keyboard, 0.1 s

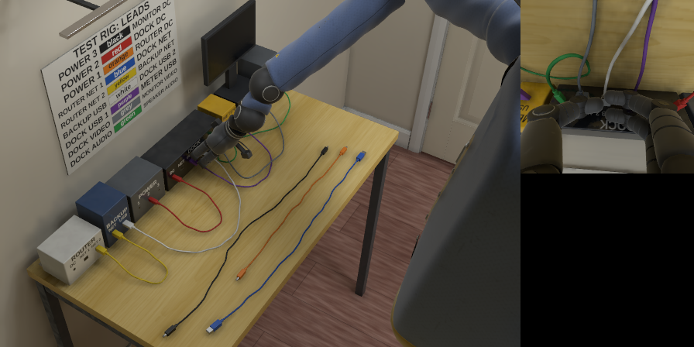R -151 1324 1461, -49 79 36, -56 3 -82, 1, tips 0 -17 160, 15 5 158, -15 8 158. Base. Camera 1370, 0 69 72, 100 0 0

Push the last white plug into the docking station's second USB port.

> d3 s1 x1 thumb 0 -1 1 index 0 2 1 middle 0 1 0
